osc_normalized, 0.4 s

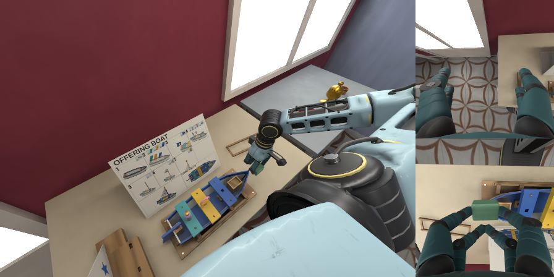R 277 -391 203, 0 0 -100, -5 100 0, 37, tips 19 -26 130, 19 28 131, -19 5 130, -19 -4 130. L 397 452 496, 44 13 -89, 3 -99 -13, 112, tips 19 66 131, 19 -66 131, -19 -66 131, -19 66 131. Base. Camera 109 -39 757, 53 -38 -76, -59 -81 0

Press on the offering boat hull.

[0.015, -0.016, -0.010, 0.003, 0.003, 0.000, 0.60, 0.000, 0.000, 0.000, 0.000, 0.000, 0.000, 0.000, 0.000, 0.000, 0.000, 0.000, 0.000, 0.019, -0.020, 0.001, 0.003, 0.004, 0.000, -1.00, 0.000, 0.000, 0.000, 0.000, 0.000, 0.000, 0.000, 0.000, 0.000, 0.000, 0.000, 0.000, 0.006, -0.009, 0.002]
